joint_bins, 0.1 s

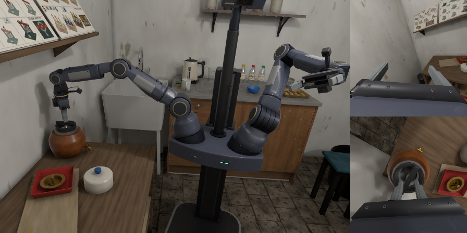R joints 75 41 4 41 -8 79 -32, 207 -785 205, 0 0 -100, 66 76 0, 30. L joints 9 -37 -19 118 56 61 67, 320 282 567, 83 -55 -7, -53 -74 -41, 110. Torso joints 574. Base. Camera 1146 65 756, -88 -24 -41, -28 96 6

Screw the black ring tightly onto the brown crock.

130 128 134 128 123 128 85 69 128 128 128 128 128 128 128 255 128 128 128 128
